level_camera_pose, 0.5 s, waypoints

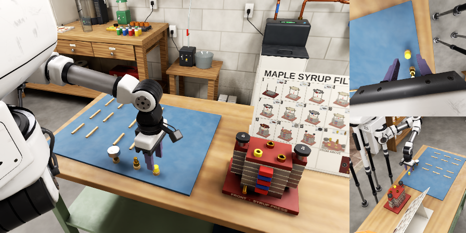R -76 497 492, 0 100 1, -38 1 -92, 45. Base. Camera 567, -2 57 82, 100 3 0
R481624373500600501462501408045 B500500500

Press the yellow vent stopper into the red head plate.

R481632373500600501462501408045
